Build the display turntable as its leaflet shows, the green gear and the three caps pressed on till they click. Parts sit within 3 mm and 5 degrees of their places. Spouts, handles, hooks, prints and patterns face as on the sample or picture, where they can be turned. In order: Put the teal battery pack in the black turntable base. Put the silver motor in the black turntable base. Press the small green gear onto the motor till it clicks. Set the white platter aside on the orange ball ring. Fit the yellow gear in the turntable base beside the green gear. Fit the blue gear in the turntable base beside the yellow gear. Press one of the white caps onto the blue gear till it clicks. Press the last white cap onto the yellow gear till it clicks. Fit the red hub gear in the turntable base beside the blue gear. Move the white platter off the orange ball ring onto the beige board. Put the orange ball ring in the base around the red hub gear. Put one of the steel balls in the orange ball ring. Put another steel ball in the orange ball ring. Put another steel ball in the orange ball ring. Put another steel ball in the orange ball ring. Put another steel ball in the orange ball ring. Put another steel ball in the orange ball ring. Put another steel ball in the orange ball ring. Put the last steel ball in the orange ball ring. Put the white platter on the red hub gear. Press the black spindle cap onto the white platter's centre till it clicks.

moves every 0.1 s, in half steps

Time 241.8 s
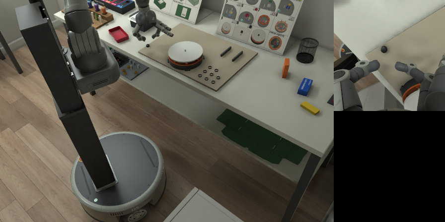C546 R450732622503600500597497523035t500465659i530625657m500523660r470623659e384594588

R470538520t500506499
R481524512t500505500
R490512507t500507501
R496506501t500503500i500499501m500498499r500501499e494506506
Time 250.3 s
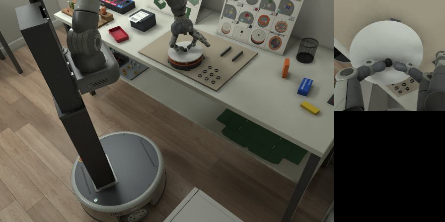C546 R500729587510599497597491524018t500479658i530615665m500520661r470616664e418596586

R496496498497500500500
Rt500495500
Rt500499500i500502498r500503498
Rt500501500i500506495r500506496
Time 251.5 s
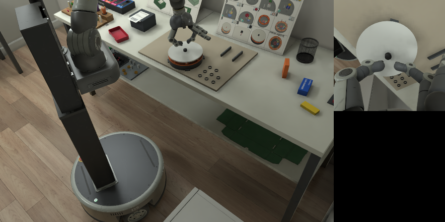C546 R499719587510599496597491524021t500477658i530624657m500521660r470622660e412592583

R500420500r500503497
R500430500
R500448500
R500468500
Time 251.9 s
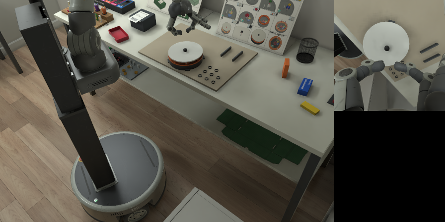C546 R499703587510599496597491524021t500477658i530624657m500521660r470621660e407586576

R501484499r500503497e494500500
hold
hold
R500500500r500503497
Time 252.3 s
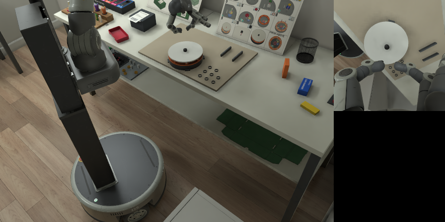C546 R499701587510599496597491524021t500477658i530624657m500521660r470620661e406586576

hold
Rr500503497
Rr500503497
Rr500506494
hold
Rr500507494
hold
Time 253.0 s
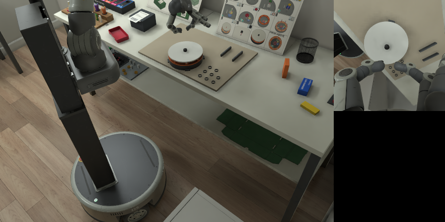C546 R499701587510599496597491524021t500477658i530624657m500521660r470620661e406586576

Rr500503497
Rr500503497
Rr500503497
Rr500503497
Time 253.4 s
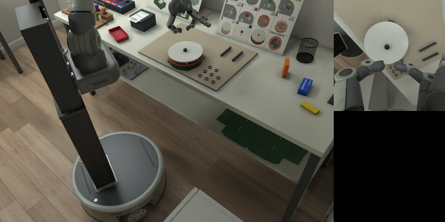C546 R499701587510599496597491524021t500477658i530624657m500521660r470621661e406586576

Rr500505496
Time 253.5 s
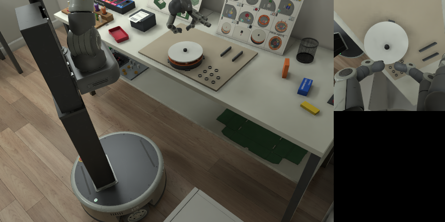C546 R499701587510599496597491524021t500477658i530624657m500521660r470621661e406586576

done
